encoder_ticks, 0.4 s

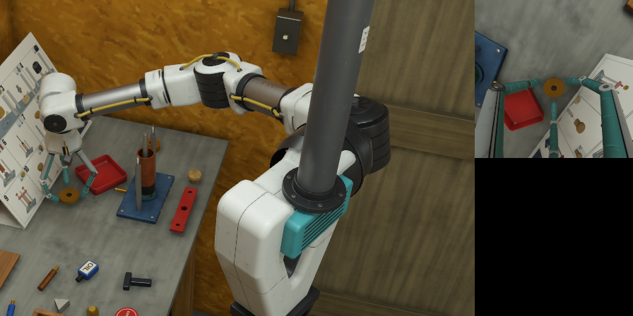R joints 73 17 -94 63 79 -74 20, 686 -98 851, 0 0 -100, 88 48 0, 61, tips 0 -37 199, 32 18 199, -32 18 199. Torso joints 468. Base. Camera -365 636 2078, 45 -60 -66, -76 -65 8
2881,2242,973,2765,2949,1202,2271,61,0,-37,199,32,18,199,-32,18,199,468,0,0,2048

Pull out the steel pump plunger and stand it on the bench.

2889,2248,977,2777,2952,1192,2276,54,0,-32,199,28,16,199,-28,16,199,468,0,0,2048
